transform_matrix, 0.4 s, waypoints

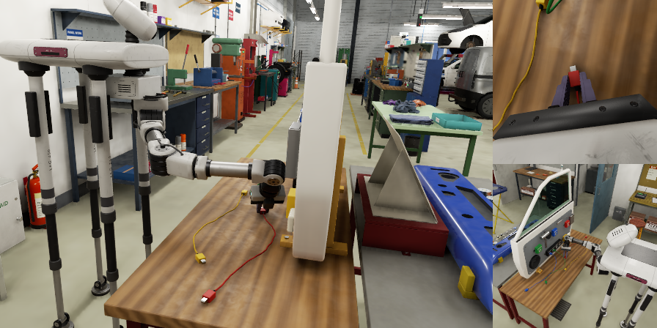R 741 -185 19, -21 56 -80, 94 35 0, 20. Base. Camera 911 -1401 546, -18 94 -28, 98 20 4
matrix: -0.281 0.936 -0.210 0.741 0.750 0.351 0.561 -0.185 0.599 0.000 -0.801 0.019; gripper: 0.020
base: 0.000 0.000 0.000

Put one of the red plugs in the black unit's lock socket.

matrix: -0.282 0.936 -0.209 0.740 0.749 0.351 0.562 -0.186 0.600 0.002 -0.800 0.026; gripper: 0.000
